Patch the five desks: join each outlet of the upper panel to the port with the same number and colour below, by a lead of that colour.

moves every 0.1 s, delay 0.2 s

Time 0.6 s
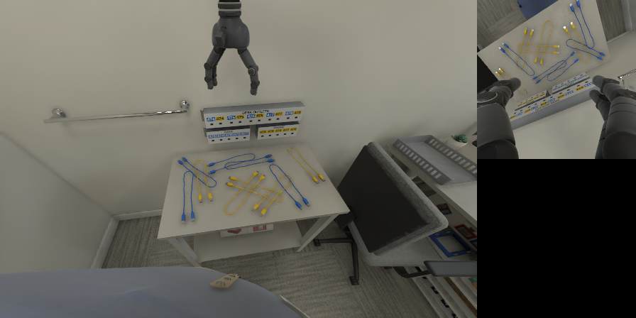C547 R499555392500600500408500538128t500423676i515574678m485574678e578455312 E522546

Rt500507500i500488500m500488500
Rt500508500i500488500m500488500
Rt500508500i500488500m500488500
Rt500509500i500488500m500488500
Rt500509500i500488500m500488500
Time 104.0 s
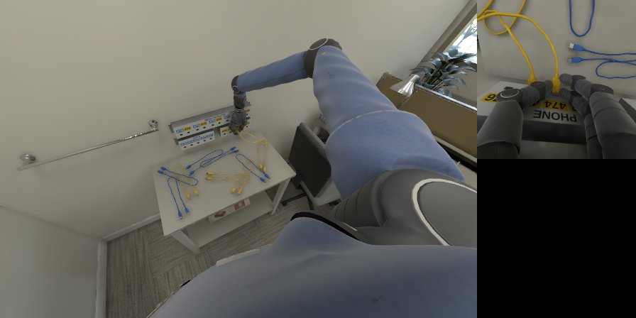C552 R503692472495600505416498446009t500483676i515514678m485514677e575552400 E473551

R497498507496498498500
hold
R497497508496498498500
hold
hold
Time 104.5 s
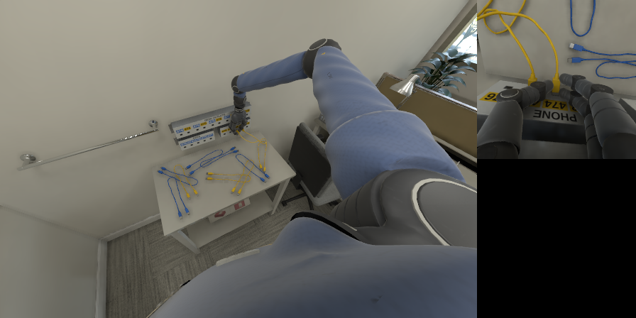C551 R503692473494600505416498445009t500483676i515514678m485514677e575552400 E473551

Rt500513495i500489496m500490496
Rt500504499i500496499m500497499
Rt500499500i500501500m500501500
Rt500498500i500502500m500502500
Rt500498500i500502500m500502500
Rm500502500
R497497505
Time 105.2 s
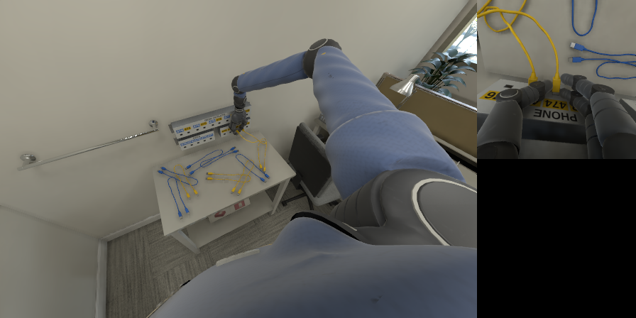C551 R503692473494600506417499444013t500481676i515517678m485516677e575552400 E473551

R498497502t500501499
R499497498t500501500m500502501
R501498496497496498500
R503499493500490497500
R504500490503486497500m500502500
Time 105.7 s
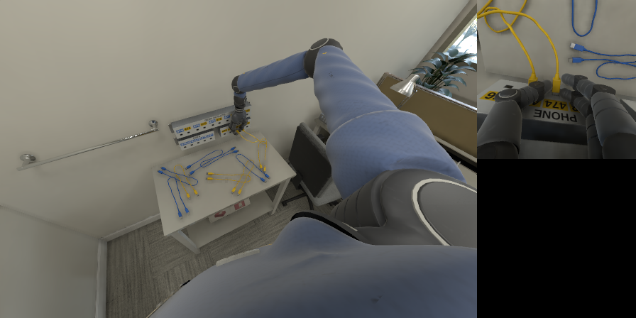C552 R504692472494600506418499442014t500481676i515518678m485517678e577552399 E473551

R505500489505485498500m500500499
R506500489506485500500e519506497
R507500489507485501500t500500499m500499500e525508496
R506501490507486501500e522506496
R504500493506488501500
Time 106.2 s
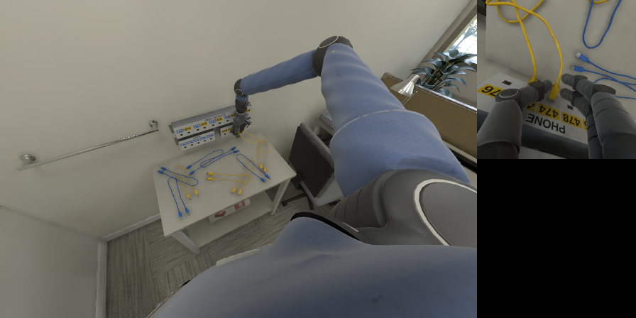C552 R507694467494599514437507423014t500481676i515518678m485518677e586551397 E473551

R502499496503493501500t500499500i500502499m500501500
R500499497501497501500t500498501i500502500m500502500e506508498
Ri500502500
hold
hold
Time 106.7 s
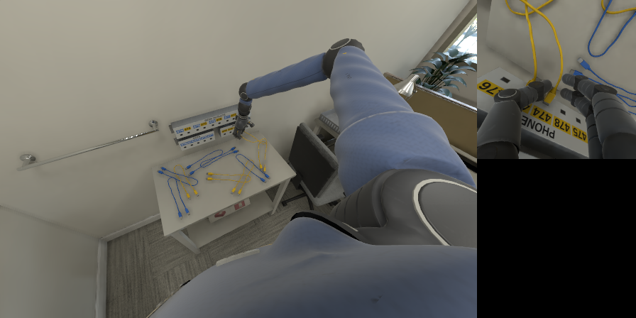C552 R507695466491598519446511416017t500479676i515520678m485519678e592552396 E473551

R501498498t500503500i500496500m500497500
R502499498500501500500t500504500i500495500m500496500
Ri500495500
Rt500504501i500495500m500496501
R500499499t500504501i500495500m500496501
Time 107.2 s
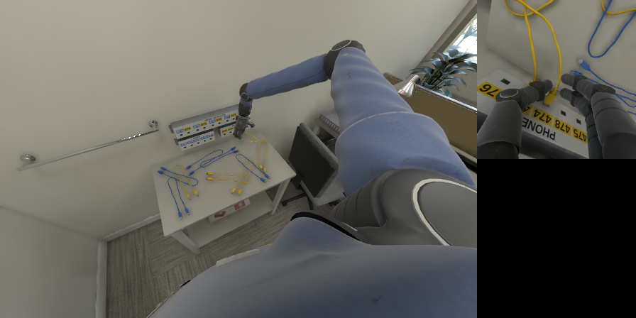C552 R508695466491598519445511417011t500482676i515516678m485516678e592552396 E473551

Rt500504500i500494500m500496500
R497496499t500506500i500494500m500494500
R494494499t500506500i500494500m500494500
R493495502t500501500i500493499m500495500
R494497506t500499499i500492499m500499499
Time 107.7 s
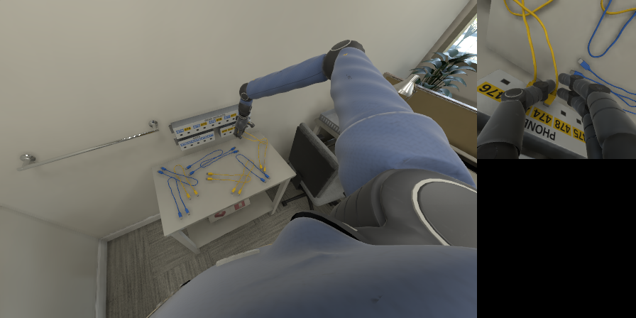C552 R507694466491598518445510417000t500488677i515511679m485511679e591552396 E473551

R494498509t500508497i500492497m500492497
R494497510t500523489i500483491m500481491
R493497510t500534480i500475485m500470485
R493497510t500536477i500472483m500466482
R492498509
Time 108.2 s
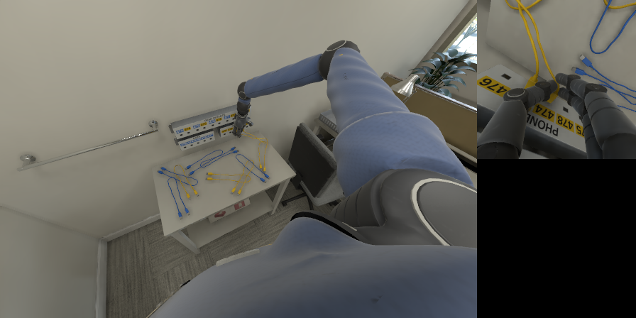C552 R506694469491598518446510417000t500493676i515506678m485514680e588553397 E473551

Rt500532479
R491499508i500475486
R491500507
hold
hold
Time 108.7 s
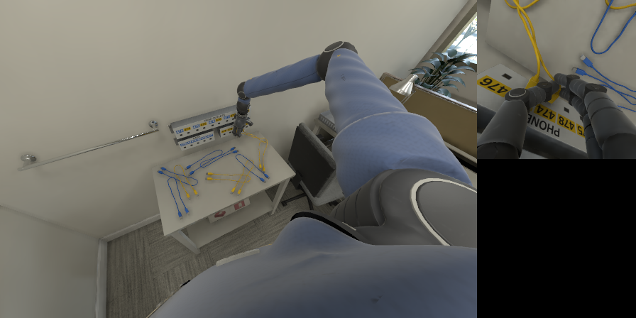C551 R505695470491598517446510416000t500494675i515504677m485515679e586554398 E473551

R494498504t500528482i500479488m500468485
R497497501t500510492i500494495m500483492
R499495499t500490500i500512500m500501497
R501491497t500482502i500518502m500508499
R502482494t500481503i500521503m500510500
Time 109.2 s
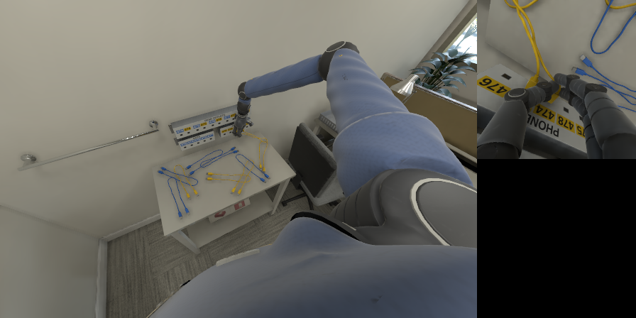C552 R506695469491598518446510417000t500492674i515505675m485515678e589553397 E473551

R503474490t500485502i500517502m500509500
R506471482t500495500i500507500m500503500
R507473476500502500500t500501500i500499500e515485495
R502483479499511499500m500499500
R496492486497522499500
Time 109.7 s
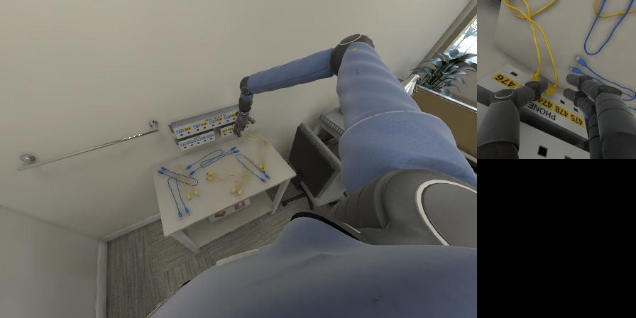C552 R509684462491598519444511418028t500474676i515526678m485524678e598546394 E473551

R491498490496531499500i500498500
R491500492496536499500e477509507
R491501492496538499500e476509507
R490499492496538500500e477512507
R491500492496538500500e478515506
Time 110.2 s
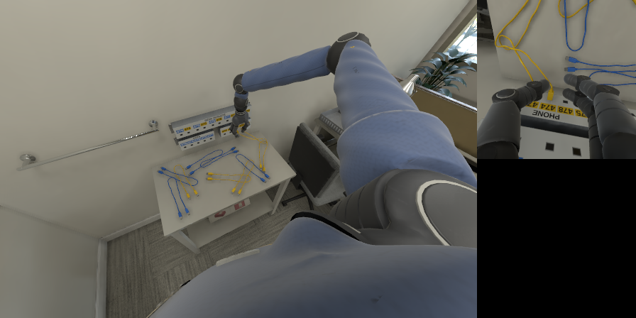C552 R506682457501599516409507458024t500476677i515523678m485523678e591547396 E473551

R491501492496537501500e480513505
R491503493496537502500
R491501495497537502500
R492504494497537502500
R492505493498538503500e494518501
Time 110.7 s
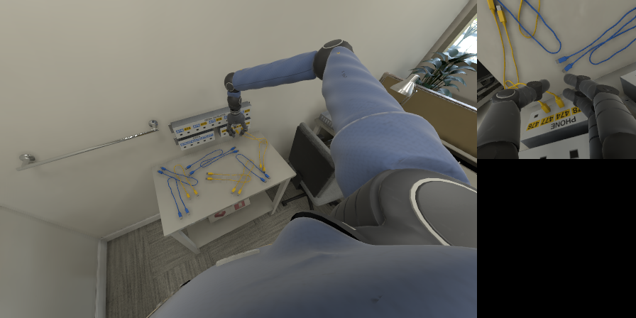C552 R502683453506600506403504525024t500476677i515522678m485523678e583554398 E473551

R493508494499538503500e498518499
R495510495499537504500e499519500
R497513497499533504500
R498517497500528503500
R499522497500517502500
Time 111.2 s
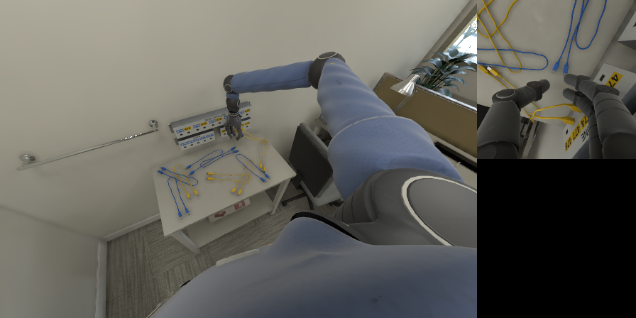C552 R499689451501600500440501580024t500476677i515522678m485523678e583563397 E473551

R499528498
R499531499
R499531498e488518500
R500527498501500500500e489515500
R500522498e492514499
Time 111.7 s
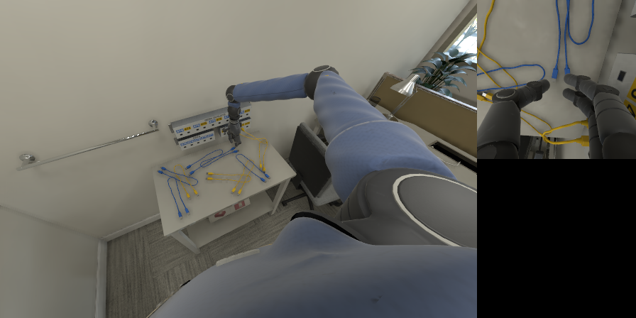C552 R498704451500600499453501588024t500476677i515522678m485523678e581573397 E473551

R500513498
hold
hold
hold
hold
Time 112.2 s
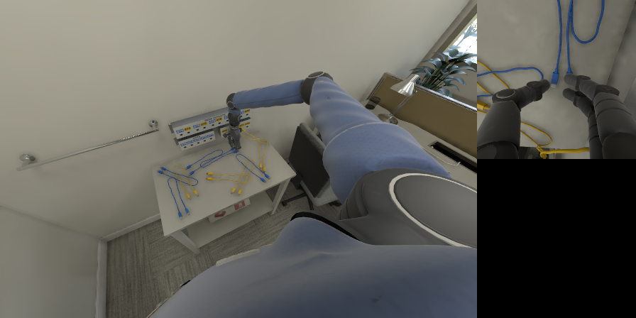C552 R498711451500600500453500588024t500476677i515522678m485523678e580576396 E473551

R500507499500501500500t500502500i500499500
R500516499500502500500t500505498i500497499m500497499
R501519499500502500500t500501500i500499500m500499500
R501516499t500504499i500497499m500497499
R500514498t500499500i500500501m500501500
